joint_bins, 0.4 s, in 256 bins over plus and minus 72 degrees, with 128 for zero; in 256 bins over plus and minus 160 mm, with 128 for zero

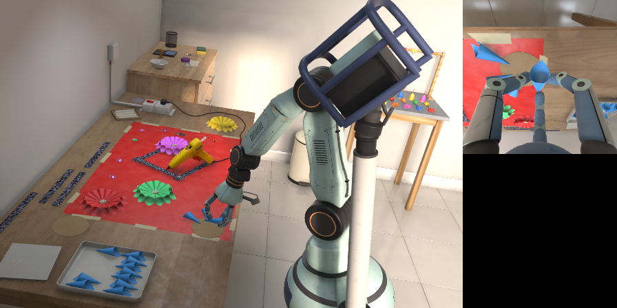R joints 27 1 141 36 19 -120, 291 -129 828, 22 1 -97, 48 87 12, 33, tips 0 -25 148, 18 11 145, -24 13 147. Torso joints 158. Base. Camera 218 1137 1722, 4 -89 -45, -99 -11 13

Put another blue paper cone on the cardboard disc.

145 138 135 173 123 66 54 128 128 128 128 128 128 128 128 128 128 128 128 128
